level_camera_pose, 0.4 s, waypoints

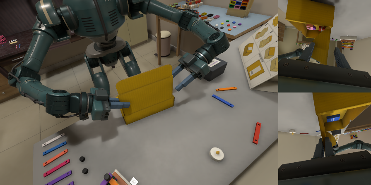R -100 364 302, 81 51 30, -37 3 93, 6. L 86 362 383, -79 50 -36, 36 -9 -93, 59. Base. Camera 1198, -10 72 69, 99 14 0
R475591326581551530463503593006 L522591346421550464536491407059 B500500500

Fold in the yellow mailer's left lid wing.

R475591326581551530464503593000 L514591343421550464536491407009
